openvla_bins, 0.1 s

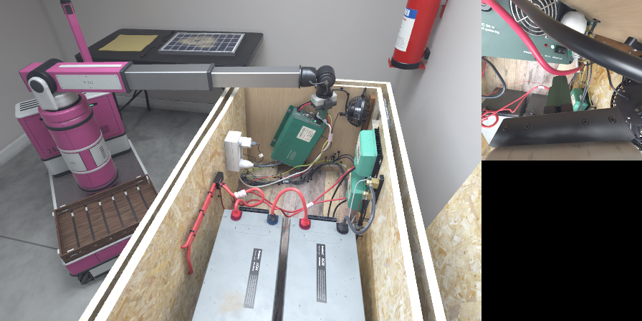R 359 -200 1346, 11 72 68, 95 -28 14, 0. Camera 1138, -5 -76 -64

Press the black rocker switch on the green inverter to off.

128 131 137 130 127 130 0
